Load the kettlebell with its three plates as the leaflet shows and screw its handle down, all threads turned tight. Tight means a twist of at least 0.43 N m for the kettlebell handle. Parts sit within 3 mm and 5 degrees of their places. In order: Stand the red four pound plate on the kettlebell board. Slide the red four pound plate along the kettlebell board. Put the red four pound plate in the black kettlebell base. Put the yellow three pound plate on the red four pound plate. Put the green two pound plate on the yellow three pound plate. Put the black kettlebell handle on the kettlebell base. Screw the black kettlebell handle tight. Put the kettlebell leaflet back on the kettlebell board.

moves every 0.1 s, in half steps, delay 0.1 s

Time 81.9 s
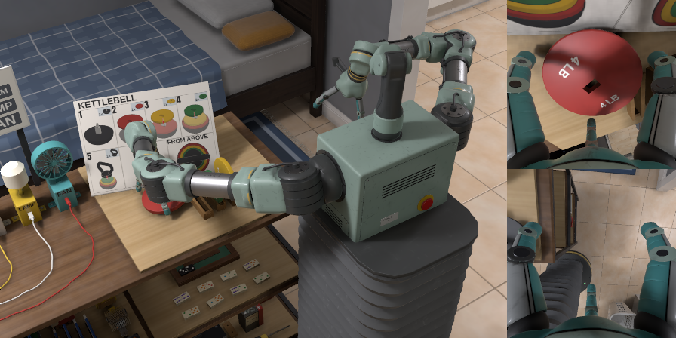C540 R559783662481593532598516510142t500416646i572542646m427542646e639736658 L420830621515599506575485565142t500590642i578455642m422455642e435758552

hold
hold
L502498498
hold
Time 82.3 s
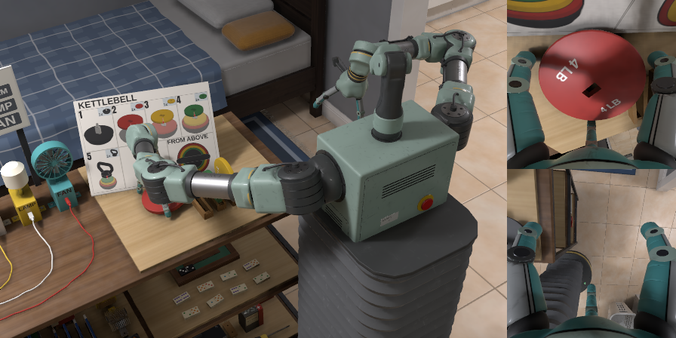C540 R559783662481593532598516510142t500416646i572542646m427542646e639736658 L420832621515599506575485565142t500590642i578455642m422455642e436759552

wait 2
Lt500492505i491505504m505503504
Lt500488505i488507504m509505505
Lt500489504
Lt500497501i497502502m506503502
Lt500493502i481511506m514508505
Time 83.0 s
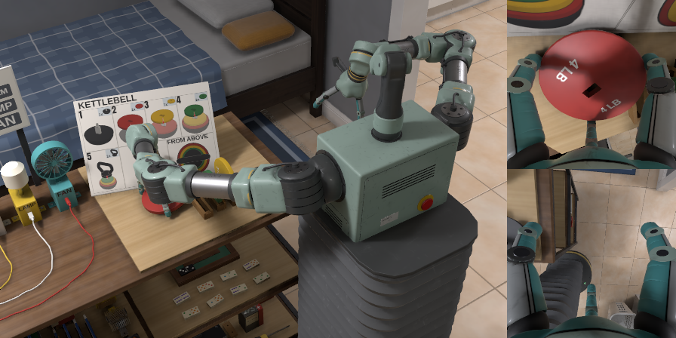C540 R559783662481593532598516510142t500416646i572542646m427542646e639736658 L420832621515599506575485565142t500582645i571459645m427458645e436759552

Lt500479505i462522506m532519507
Lt500466506i448530502m546527505
Lm546526505
Lm545525505
Lt500468506i451529502m544525505
Li452529502
Lt500469505i453528502m543524505
Lt500470505i454528502m542524505
hold
Li455527503m540523506
Lt500471506i456526503m539522506
Lt500472505i457526503m538522506
Lt500473506i458525504m537521507
Li459525504
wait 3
Lt500471506i458526504m537522506
hold
hold
